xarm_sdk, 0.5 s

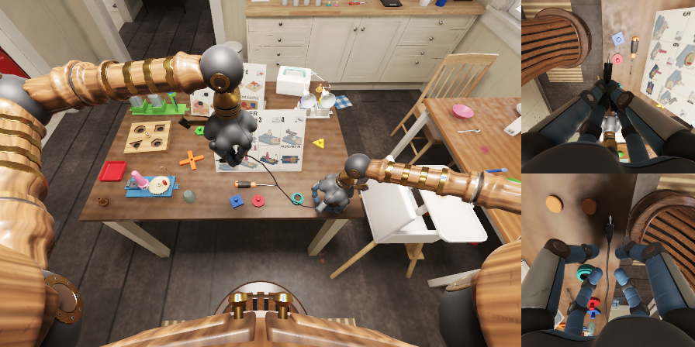R 511 -263 69, 0 17 -99, -76 64 11, 43, tips 0 -34 179, 29 0 179, 0 29 179, -28 0 179. L 501 74 405, 0 1 -100, 70 71 1, 0, tips 0 8 183, 11 -3 184, -1 -6 182, -12 1 182. Base. Head 0 57. Camera 108 -1 939, 54 0 -84, 0 -100 0
right.set_servo_cartesian([510.7, -263.4, 69.4, 173.6, 7.2, -131.2])
right.set_gripper_position(188)
right.move_thumb(0.0, -33.6, 178.7)
right.move_index(29.2, 0.0, 178.8)
right.move_middle(0.0, 29.2, 179.0)
right.move_ring(-27.6, 0.0, 179.0)
left.set_servo_cartesian([501.0, 74.0, 404.7, 179.5, -0.2, 135.5])
left.set_gripper_position(0)
left.move_thumb(0.0, 8.0, 182.8)
left.move_index(11.3, -2.8, 184.2)
left.move_middle(-1.1, -6.3, 182.2)
left.move_ring(-11.8, 1.5, 181.7)
base.move(0.0, 0.0, 0.0)
head.move(0.0, 57.2)

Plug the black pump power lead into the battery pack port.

right.set_servo_cartesian([511.0, -262.3, 62.7, 173.2, 7.3, -133.2])
right.set_gripper_position(125)
right.move_thumb(0.0, -25.8, 177.2)
right.move_index(21.2, 0.0, 176.5)
right.move_middle(0.0, 20.7, 176.8)
right.move_ring(-20.3, 0.0, 176.7)
left.set_servo_cartesian([503.1, 14.4, 469.1, 179.8, 0.1, 136.3])
left.move_thumb(0.0, -23.9, 162.8)
left.move_index(-33.6, 0.2, 153.2)
left.move_middle(-0.1, 33.7, 154.2)
left.move_ring(27.2, 0.5, 152.7)
base.move(0.1, 0.0, 0.0)
head.move(-0.1, 57.3)
